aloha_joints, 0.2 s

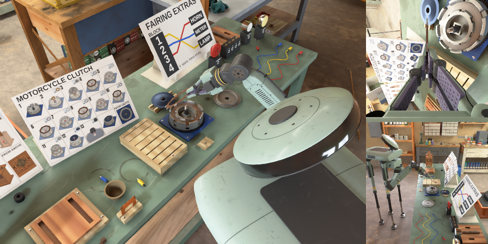R joints 79 86 -48 116 104 -82 -82, 690 -88 1036, 58 44 -68, -59 -34 -73, 3. Torso joints 552. Base. Camera -126 379 1837, 62 -32 -72, -47 -88 -1
[1.379, 1.497, -0.835, 2.019, 1.814, -1.439, -1.431, 0.02, 0.552, 0.000, 0.000, 0.000]

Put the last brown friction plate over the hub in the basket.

[1.460, 1.251, -0.832, 2.096, 1.768, -1.318, -1.616, 0.00, 0.548, 0.000, 0.000, 0.000]
